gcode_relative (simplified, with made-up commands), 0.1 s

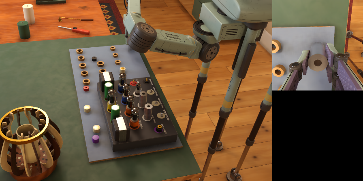R 500 -274 59, 0 0 -100, -100 2 0, 28. Base. Camera 881 1125 952, -22 -73 -65, -97 24 6

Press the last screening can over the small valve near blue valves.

G91 G1 X0.3 Y3.1 Z8.0 A0.0 B0.0 C0.0 S1.4
